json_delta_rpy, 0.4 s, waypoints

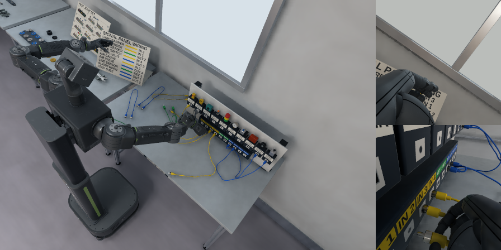R 677 -332 49, 57 4 -82, -1 -100 -6, 3, tips 14 26 90, 16 47 92, 5 38 53, -8 35 47, -18 35 43. L 507 403 385, 55 -79 -26, -82 -57 0, 81, tips 13 10 103, 18 -89 104, 3 -90 105, -11 -90 102, -24 -88 86. Base. Camera -239 -775 1390, 51 32 -79, 66 -74 13

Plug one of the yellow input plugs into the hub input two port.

{"right": {"position": {"x": 2.4, "y": 0.7, "z": -0.7}, "rotation": {"roll": 0.0, "pitch": 0.1, "yaw": 0.0}, "grip": 0.00, "thumb": {"thumb_x": 1.5, "thumb_y": 9.9, "thumb_z": -4.8}, "index": {"index_x": 1.6, "index_y": -9.8, "index_z": -5.7}, "middle": {"middle_x": 0.0, "middle_y": 0.0, "middle_z": -0.1}, "ring": {"ring_x": -0.2, "ring_y": -0.7, "ring_z": 0.7}, "little": {"little_x": 0.3, "little_y": 0.0, "little_z": 0.0}}, "left": {"position": {"x": 0.1, "y": 0.0, "z": 0.0}, "rotation": {"roll": 0.1, "pitch": 0.0, "yaw": 0.0}, "thumb": {"thumb_x": 0.0, "thumb_y": -0.1, "thumb_z": 0.0}}, "base": {"forward": -0.1, "left": 0.1, "turn_left": 0.0}}
